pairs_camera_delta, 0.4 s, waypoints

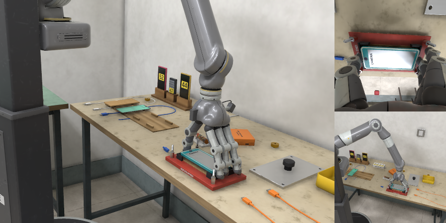R 111 132 998, -5 96 29, 58 26 -77, 144, tips 0 -86 176, 30 98 175, 0 82 179, -30 94 176. Base. Camera 458, 5 -95 -30

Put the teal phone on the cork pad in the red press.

position x=+0 y=+5 z=+2 rotation rx=+0.0 ry=+0.0 rz=-0.1 grip=-15 thumb thumb_x=+0 thumb_y=+13 thumb_z=+4 index index_x=+0 index_y=+0 index_z=+0 middle middle_x=+0 middle_y=-21 middle_z=+4 ring ring_x=+0 ring_y=+0 ring_z=+0
